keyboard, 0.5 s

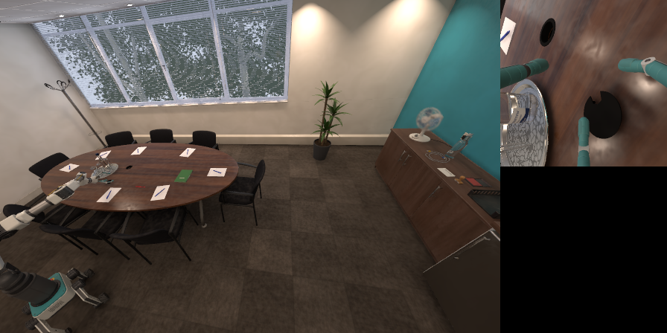R -1823 1238 1469, 17 60 79, -13 80 -58, 97, tips 0 -55 199, 47 27 200, -47 28 200. Base. Camera 1298, -6 63 77, 100 9 0

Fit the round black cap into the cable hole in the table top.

> a18 f25 w2 i1 q1
